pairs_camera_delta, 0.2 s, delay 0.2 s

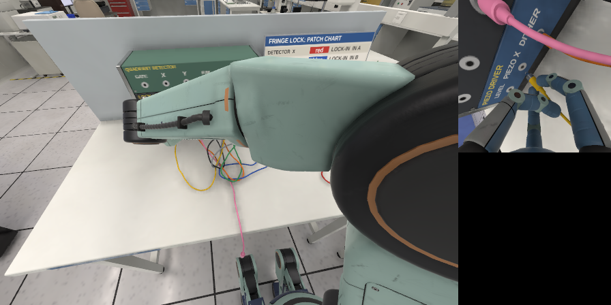R -183 -72 536, -11 -7 99, 11 99 8, 20, tips 0 29 108, 11 5 145, -11 5 145. Base. Head -9 49. Camera 1276, 0 -66 -75

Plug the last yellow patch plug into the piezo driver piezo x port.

position x=-1 y=-10 z=+8 rotation rx=-2.2 ry=-0.1 rz=-0.5 grip=-15 thumb thumb_x=+0 thumb_y=+0 thumb_z=+1 index index_x=-14 index_y=-2 index_z=-7 middle middle_x=+14 middle_y=-1 middle_z=-7 | base forward=+0 left=+0 turn_left=+0.0 | head pan=-0.2 tilt=+0.0
